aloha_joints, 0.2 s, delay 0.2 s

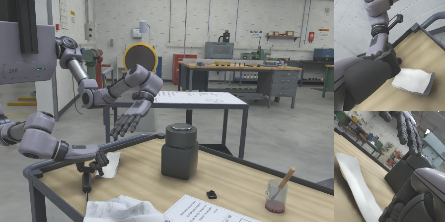R joints 30 -1 81 53 -71 -62, 645 -90 858, 31 38 -87, 41 78 48, 0, tips 21 44 80, 20 45 124, 5 43 75, -11 40 66, -27 38 60. L joints 47 -8 74 37 -103 -71, 633 76 935, 16 -10 -98, -2 99 -10, 43, tips 56 -91 69, 30 -145 96, 5 -154 102, -20 -145 97, -44 -122 85. Torso joints 409. Base. Camera 1282 -643 1267, -56 80 -23, 81 58 3
[0.821, -0.147, 1.288, 0.640, -1.794, -1.248, 0.45, 0.056, -0.091, 0.069, 0.030, -0.145, 0.096, 0.005, -0.154, 0.102, -0.020, -0.145, 0.097, -0.044, -0.122, 0.085, 0.519, -0.017, 1.409, 0.929, -1.244, -1.075, 0.00, 0.021, 0.044, 0.080, 0.020, 0.045, 0.124, 0.005, 0.043, 0.075, -0.011, 0.040, 0.066, -0.027, 0.038, 0.060, 0.409, 0.000, 0.000, 0.000]

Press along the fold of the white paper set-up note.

[0.810, -0.144, 1.306, 0.643, -1.803, -1.244, 0.45, 0.054, -0.091, 0.069, 0.031, -0.146, 0.094, 0.005, -0.153, 0.102, -0.020, -0.145, 0.097, -0.045, -0.122, 0.085, 0.511, -0.022, 1.395, 0.927, -1.231, -1.091, 0.00, 0.021, 0.044, 0.080, 0.020, 0.046, 0.124, 0.005, 0.043, 0.075, -0.011, 0.040, 0.066, -0.027, 0.038, 0.059, 0.409, 0.000, 0.000, 0.000]
